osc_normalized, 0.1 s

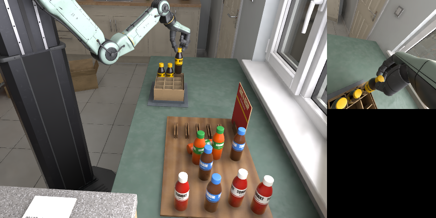R 101 679 1029, 2 5 -100, 21 98 5, 16, tips 20 37 148, 32 72 150, 8 72 150, -14 51 68. Base. Camera 944 -266 1467, -59 58 -55, 70 72 1

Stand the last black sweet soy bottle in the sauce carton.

[-0.001, 0.001, -0.003, 0.000, 0.000, 0.000, 0.98, 0.000, 0.000, 0.000, 0.000, 0.000, 0.000, 0.000, 0.000, 0.000, 0.000, 0.000, 0.000, 0.000, 0.000, 0.000]
